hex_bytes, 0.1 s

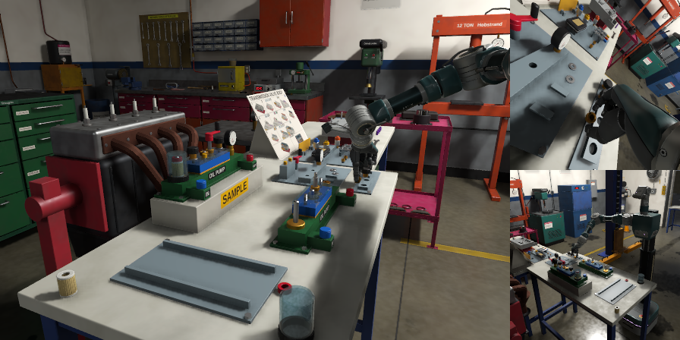R 332 361 1148, 2 100 1, 41 -2 91, 18, tips 15 24 124, 15 70 125, 6 44 74, -10 40 66, -21 39 60. Base. Camera 392, 0 28 96, 100 1 0

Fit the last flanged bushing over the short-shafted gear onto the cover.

80180080A800800800CF8800800800800800800800800800800800800800800800800800800
